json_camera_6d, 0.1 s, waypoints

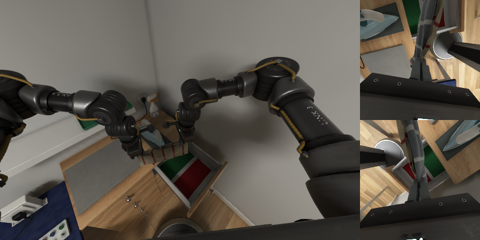R 7 113 601, -13 70 70, -33 -70 64, 5. L -174 155 558, 10 65 75, 32 70 -64, 3. Base. Head -5 45. Camera 1636, -1 -71 -70
{"right": {"position": [0.007, 0.113, 0.601], "rotation": [-0.936, 0.147, -0.319, -0.327, -0.696, 0.640], "gripper": 0.005}, "left": {"position": [-0.174, 0.155, 0.558], "rotation": [0.941, -0.309, 0.138, 0.323, 0.696, -0.642], "gripper": 0.003}, "base": [0.000, 0.000, 0.000], "head": [-0.088, 0.787]}

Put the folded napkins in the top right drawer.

{"right": {"position": [0.002, 0.111, 0.609], "rotation": [-0.939, 0.146, -0.311, -0.322, -0.689, 0.649], "gripper": 0.004}, "left": {"position": [-0.180, 0.153, 0.568], "rotation": [0.940, -0.312, 0.136, 0.323, 0.689, -0.649], "gripper": 0.004}, "base": [-0.026, 0.001, -0.048], "head": [-0.089, 0.787]}
